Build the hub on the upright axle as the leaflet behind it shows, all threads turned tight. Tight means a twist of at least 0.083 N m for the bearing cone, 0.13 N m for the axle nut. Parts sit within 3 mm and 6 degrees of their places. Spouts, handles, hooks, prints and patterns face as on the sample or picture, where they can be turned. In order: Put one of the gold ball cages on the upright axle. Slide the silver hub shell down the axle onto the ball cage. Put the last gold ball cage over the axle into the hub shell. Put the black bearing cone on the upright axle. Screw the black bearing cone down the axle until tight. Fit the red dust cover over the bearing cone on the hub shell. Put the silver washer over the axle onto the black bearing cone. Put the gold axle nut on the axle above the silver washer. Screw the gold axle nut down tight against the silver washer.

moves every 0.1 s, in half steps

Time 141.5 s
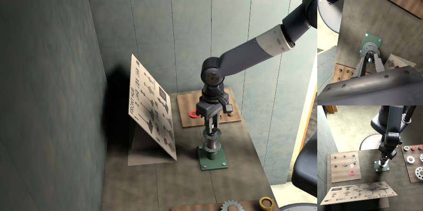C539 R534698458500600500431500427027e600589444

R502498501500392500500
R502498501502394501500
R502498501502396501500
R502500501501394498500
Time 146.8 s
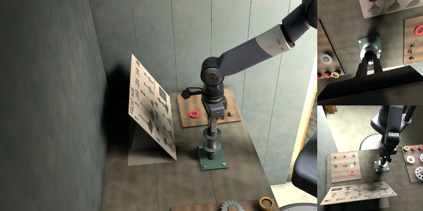C539 R534698457500600500493500600019e600589444

R504500501500522500500
hold
hold
R504500501500498500510
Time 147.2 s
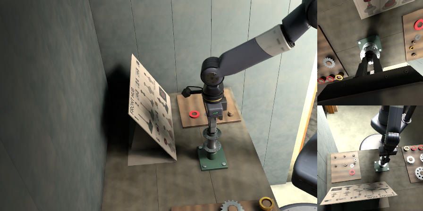C539 R534698457500600500497500600019e600589444

R504500501500498500508
hold
hold
R502498501499492502500
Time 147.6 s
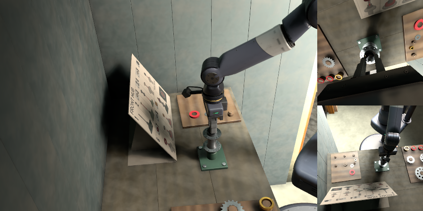C539 R534698458500600500495500600027e600589444

R502498501500456500500
R502498501500416500500
R500500500500396500500
R502500501500396500500
